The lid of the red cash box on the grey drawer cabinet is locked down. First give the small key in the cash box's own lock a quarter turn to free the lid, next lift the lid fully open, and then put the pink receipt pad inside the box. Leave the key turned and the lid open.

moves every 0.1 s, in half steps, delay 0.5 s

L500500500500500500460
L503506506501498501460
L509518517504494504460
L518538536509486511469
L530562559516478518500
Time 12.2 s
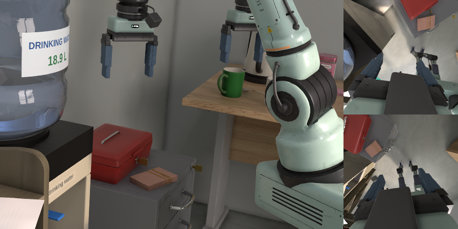C518 R553576623500600500590500543094e615499585 L482579571500600500590500543094e530495519

L539582578521470525500
L545598592526464527500
L548598595526462527500
L547592591526466525500
L544582582525468523500
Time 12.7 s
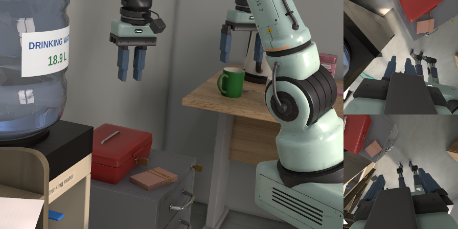C518 R553576622500600500590500543094e615499585 L484584575495600504587503549027e530495520

L541578577523470522500
L540576574522470521500
L539574572522472521500
L541578577523470525500
L544586585526466527500
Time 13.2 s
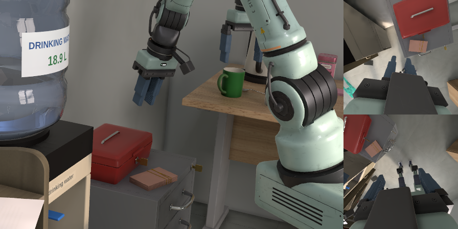C518 R553576623500600500590500543094e615499585 L493603593474595516572508569027e527498531

L544594591529464527500e534590648
L535600591528464526500
L521600580523470522500
L502596562517478516500
L487584543512486511500
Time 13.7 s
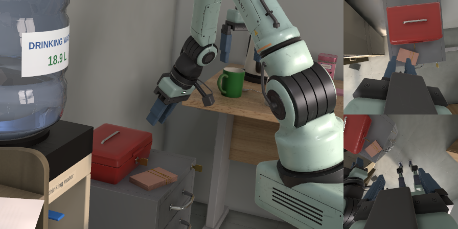C518 R553576622500600500590500543094e615499585 L501620608455586522554507584027e529507553

L478564526
L479542513
hold
hold
hold
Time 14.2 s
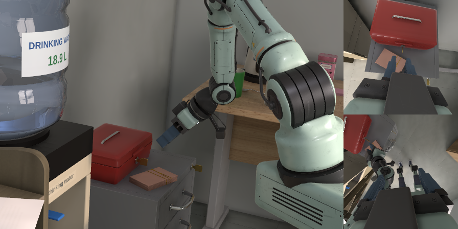C518 R553576623500600500590500543094e615500585 L505640623438575523536501593027e534528577

hold
L493508502
L485518505
L472534509
L462544514
L461546513
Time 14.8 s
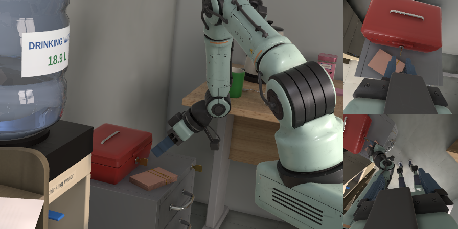C518 R553576623500600500590500543094e615500585 L502645625437574523535500594027e534534580

L465542511
L475530509
L483520506
hold
hold
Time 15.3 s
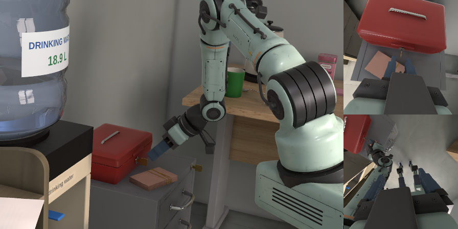C518 R553576622500600500590500543094e615500585 L498651627437574523535500594027e531540582

hold
L500500500500500500473
hold
hold
L500500500
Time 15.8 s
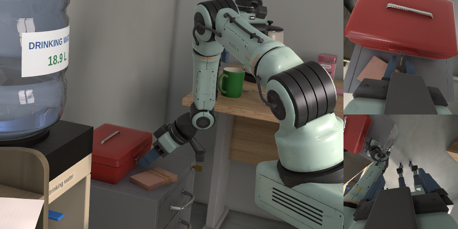C518 R553576623500600500590500543094e615500585 L493656628437574523535500594027e530544582

hold
hold
hold
Le487504493
Le476508488
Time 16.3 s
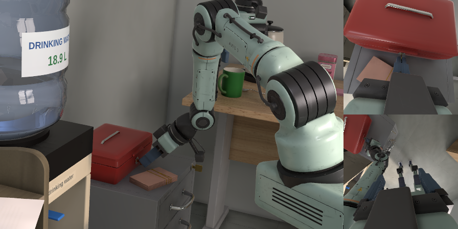C518 R553576622500600500590500543094e615500585 L493656628437574523535500594002e530545582

L500500500499500501500e470512485
L500500500492500503500e477514492
L500500500479500508500
L499500499461500515500
L499500499444500522500
L499500499434500526500e545566537
L499500499430500528500e534588532
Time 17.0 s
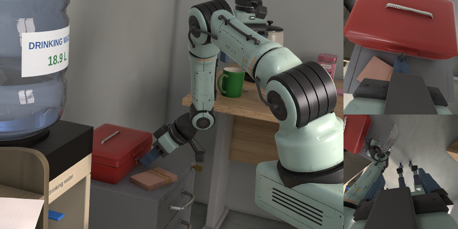C518 R553576622500600500590500543094e615500585 L493656628437574523535501594002e526546580

L499500499427500528500e525610523
L497498497427500528500
L497498497427500528500
L498498496431500526500
L500498494444500522500
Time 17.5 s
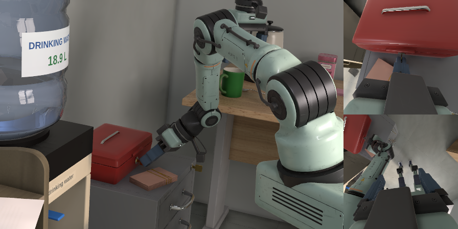C518 R553576622500600500590500543094e615500585 L493656628427569496532539586002e532555586

L501498496461500515500
L500498497478500509500
L500498497487500505525
hold
L500500500
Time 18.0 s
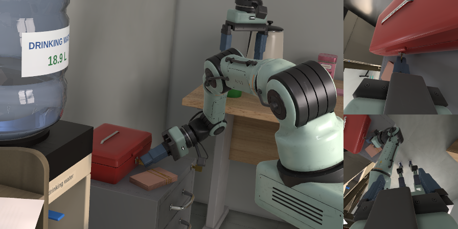C518 R553576623500600500590500543094e615499585 L493656628417545468521580557002e543580590

hold
L501500501504500498500
L501500501514500494500
L503498503528498488500e455432501
L506498503549494477500
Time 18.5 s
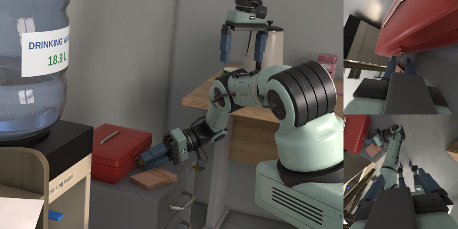C518 R553576622500600500590500543094e615499585 L493655627415538463518586548027e547587590

L507496504568492468500
L506494503584492458500
L507494501592492452500
L506496497597494449500e390366416
L506500497597496446500
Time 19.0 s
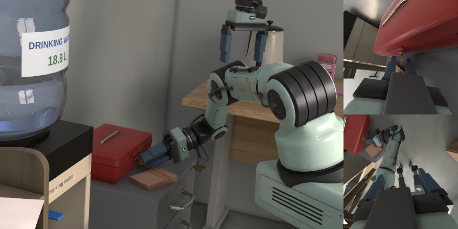C518 R553576623500600500590500543094e615499585 L494655628418548468522578559027e541578590

L504504496593498448500
L506506497586502449500e395470387
L507510498578504452500e378524366
L506514503575506455500e369578344
L500510508567504464500e386608344
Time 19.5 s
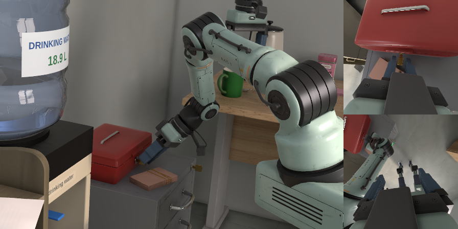C518 R553576623500600500590500543094e615499585 L494654628439579507534518592027e520550578

L496504510553502473500e420604369
L495502509533500485500e453578409
L493502504518500492500e477546451
L496502502508500497473
L497502500
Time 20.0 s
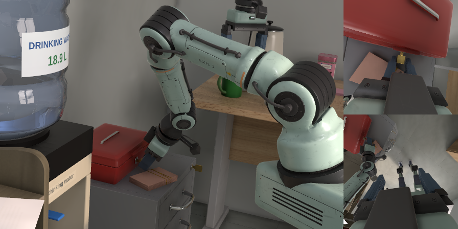C518 R553576622500600500590500543094e615500585 L495656629467578554531456584027e497554551

hold
hold
L499500501497500503500
L497500500492500503500
L497502500480500509500e512480531
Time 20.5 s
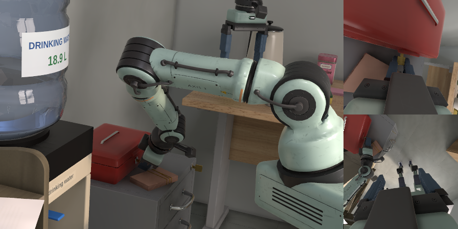C518 R553576623500600500590500543094e615499585 L494657629473571565528441576021e491564540

L497502500466500512500e521468547
L497504497455500518500
L498504496447500521500
L497502494444500522500
L497502494444500522500
L497502494450500519500
L498502496461500515500
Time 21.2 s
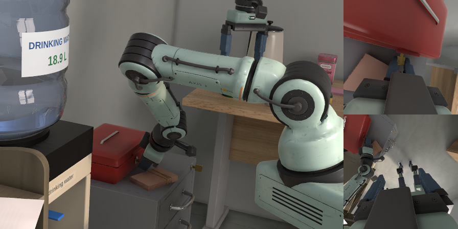C518 R553576622500600500590500543094e615499585 L494657629469577556530452582021e494560547

L498502496473500511500
hold
L500500497493500504510
L501500499496500502509
hold
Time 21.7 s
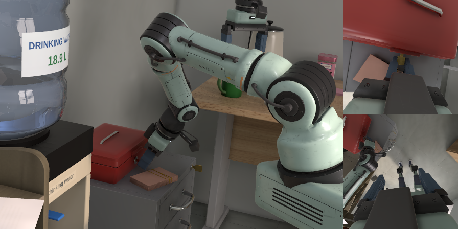C518 R553576622500600500590500543094e615500585 L494657629459587528534486593021e503554561

L501500501
hold
hold
L497496500503500514510
L493490502509500531500
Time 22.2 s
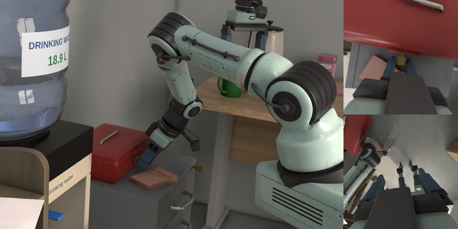C518 R553576623500600500590500543094e615500585 L494657628455587518535498594030e506554565

L487484505516500550500
L480476509522500562500
L482470510522500556500
L486462509517500543500
L489450506511500527500
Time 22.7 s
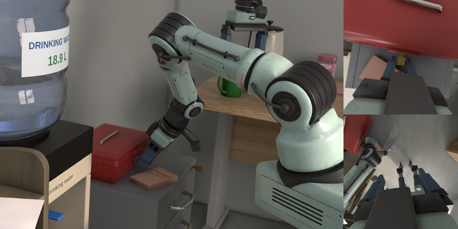C518 R553576622500600500590500543094e615500585 L493657628449584519535500594040e507554567

L489436506
L479412508
L468394514
L451382517
L437378523e490420455
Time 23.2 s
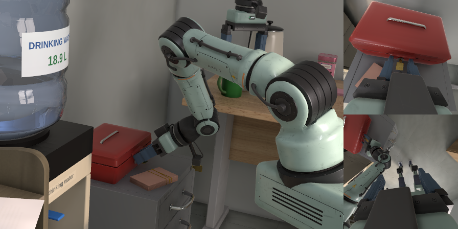C518 R553576623500600500590500543094e615500585 L490651629425559528535500594040e512557573

L423386526
L415400529
L416420531
L420438529
L431454526
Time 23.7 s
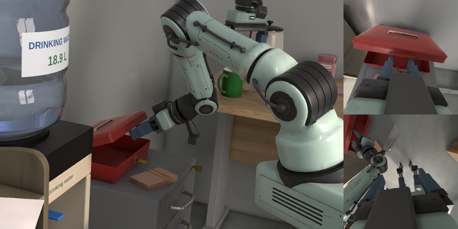C518 R553576623500600500590500543094e615500585 L484630632423557528535500594040e511542567

L440466523
L450476519
L455484516
L461490513
L464492512
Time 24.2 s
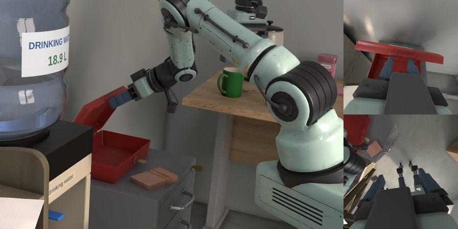C518 R553576623500600500590500543094e615500585 L467614638423558528534500594040e510535562

L466494512
L466494512
L472496509
L478496509
hold
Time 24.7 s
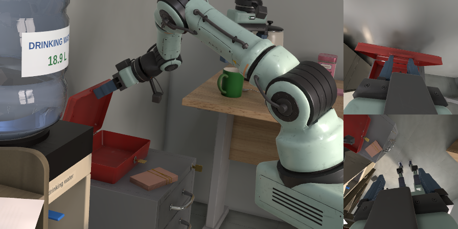C518 R553576623500600500590500543094e615500585 L458610642423557528535500594040e509537562

L494500503
hold
hold
hold
hold
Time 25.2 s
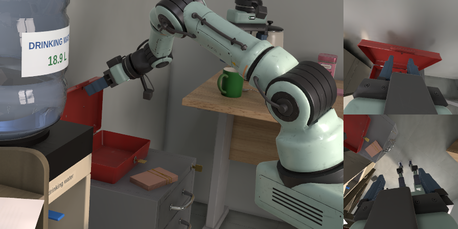C518 R553576623500600500590500543094e615500585 L452609644423557528535500594040e509539563

hold
L508504494500494497540
L521508487501486493540
L543518472504470484532
L561524459505456477500
L579532445506444470500
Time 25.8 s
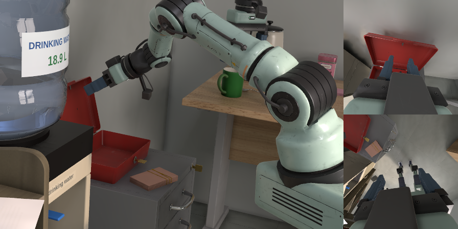C518 R553576623500600500590500543094e615500585 L452609644423557528535500594040e509539563

L591538438507436466500
L600542432509430464500e505506510
L604542430507428463500
L605542432507428463500
L606540435507428463500
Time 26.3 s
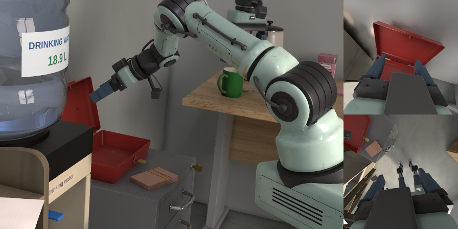C518 R553576623500600500590500543094e615500585 L461613638426565514513494599081e510538564

L606542435507430463500
L601546439509432464500
L586558446508442469500e481520488
L568572457505452474500e480534492
L543588469502468483500e480548501
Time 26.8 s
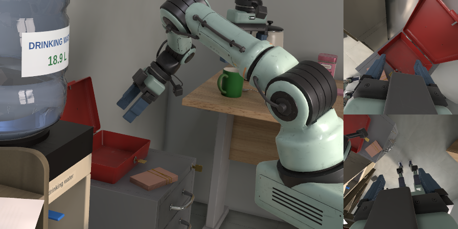C518 R553576623500600500590500543094e615499585 L482621624445582485463492592081e511539566

L521592481e487554507
L507582490501492496500
L501562496
L498534496
L499516499
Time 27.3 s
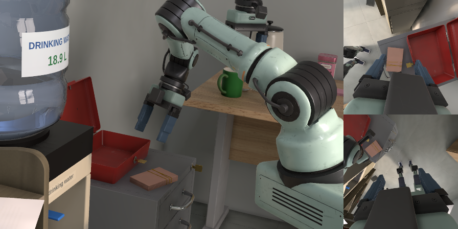C518 R553576622500600500590500543094e615500585 L498634614472592473429499571081e508544564

hold
hold
hold
L504510504
L509526508500502500500
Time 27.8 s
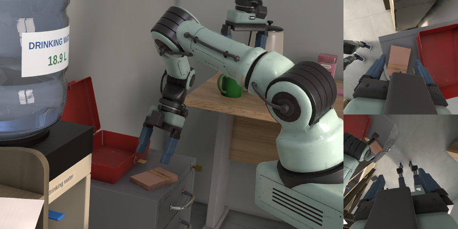C518 R553576622500600500590500543094e615500585 L499645612475593473427500568081e507550566

L513548512
L513564512
L509566508
L504558504
L501542501
L501528501
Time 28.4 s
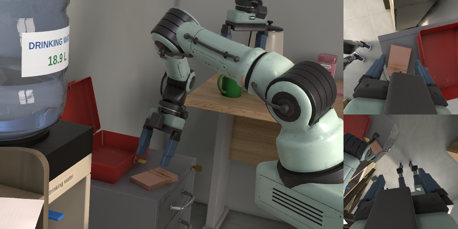C518 R553576622500600500590500543094e615500585 L500648613475593473427500568081e508553567

hold
L500506500
hold
L499504499499500499490
hold
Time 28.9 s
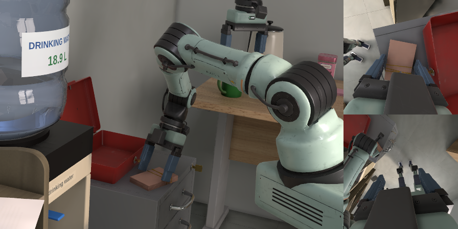C518 R553576623500600500590500543094e615500585 L501660614474593473427500569081e510561571

hold
hold
hold
hold
hold
hold
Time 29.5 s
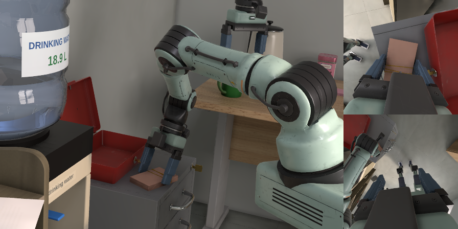C518 R553576622500600500590500543094e615500585 L502661614474593473427499568081e510561571

L499490499500500500495e494498495
L499474499500502500500
L493444502500508500500
L489416506500516500500
L475406512500528500500
L462412520499542499500
L446436529497554500500e489464476
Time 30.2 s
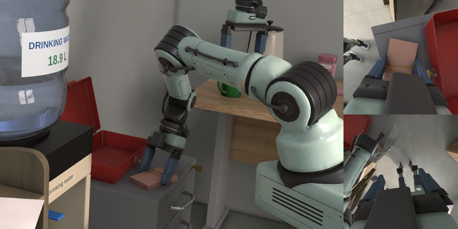C518 R553576623500600500590500543094e615500585 L501660614474593473427500569074e509561570

L435458535499562501500
L425476539499566501500
L419486542500568500500
L414496545500568500500
L411502548500568500500
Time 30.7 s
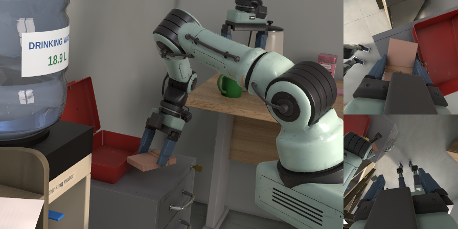C518 R553576623500600500590500543094e615500585 L497644617470593478441500580074e508549566

L408508548500566500500
L411508548501562501500
L428508539501550501500
L449506528501536501500
L471504516500522500500
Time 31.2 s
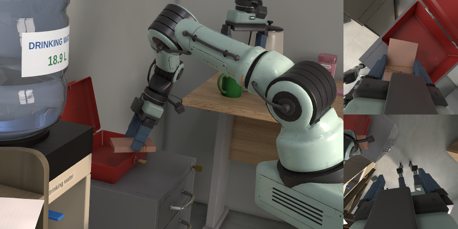C518 R553576622500600500590500543094e615500585 L481640625464593494484500599074e505550563

hold
hold
hold
hold
L500514500e497514500
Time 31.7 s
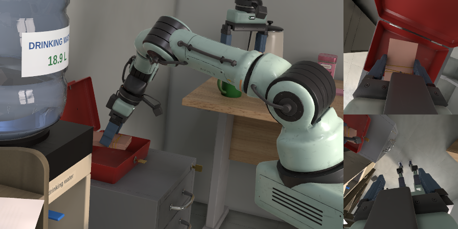C518 R553576623500600500590500543094e615500585 L466642633463593508520500598074e503557562

L500532500e499526501
L500560500e502544507
L501578501e506554511
L500580500
L501568501
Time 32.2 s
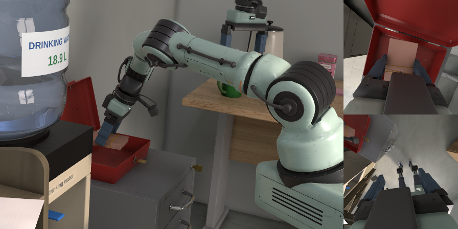C518 R553576623500600500590500543094e615500585 L465642634464593509523500597074e503557562

L500548500
L501528499
L500512500
hold
hold
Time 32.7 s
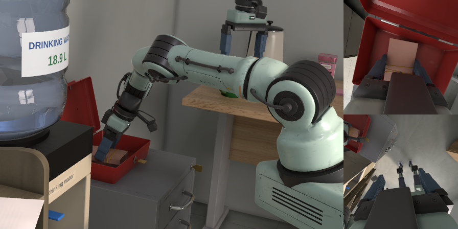C518 R553576623500600500590500543094e615499585 L465656634464593508523500597074e504568565

hold
L500504500500500500511
hold
hold
hold
L500492500
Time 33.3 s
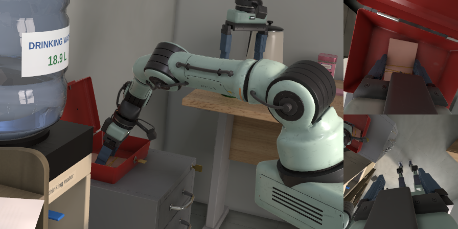C518 R553576622500600500590500543094e615499585 L465660634464593509523500597074e505570565

L500482500
L500462500
L501440499
L505420491
L514408483e483422468
L527404465500500500510e482408455
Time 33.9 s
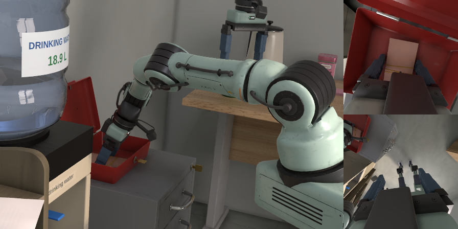C518 R553576622500600500590500543094e615499585 L465660634464593509523500597085e505570565

L542408449e483398445
L553412438e490394441
L556420432e497398442
L549436439e503414450
L540452452e505436463
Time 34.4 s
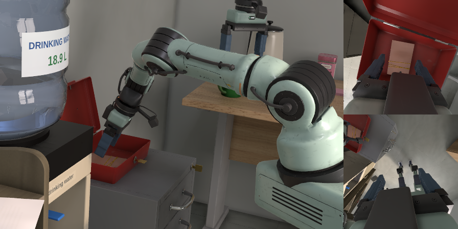C518 R553576623500600500590500543094e615500585 L466646632464593509523500597087e502556560

L526470469
hold
hold
hold
hold
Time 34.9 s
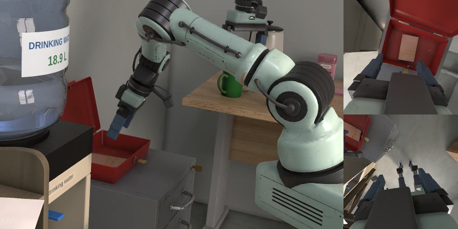C518 R553576623500600500590500543094e615500585 L475630621463593509523499597094e501539551

hold
hold
L500500500
hold
hold
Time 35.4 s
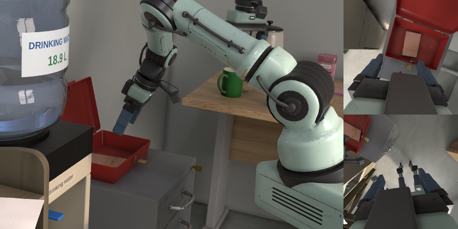C518 R553576622500600500590500543094e615499585 L479627617464593509523500597094e501534547

hold
hold
hold
hold
hold
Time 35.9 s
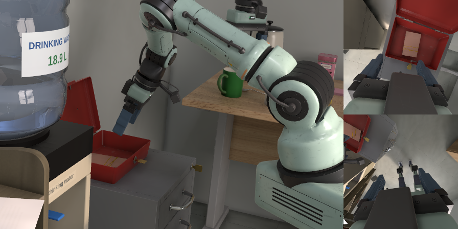C518 R553576622500600500590500543094e615499585 L478627618464593509523500597094e501534548

hold
hold
hold
hold
hold
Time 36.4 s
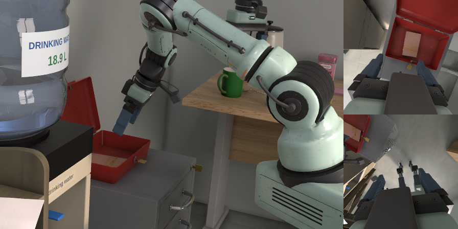C518 R553576623500600500590500543094e615499585 L478627618464593509523500597094e501534548

done
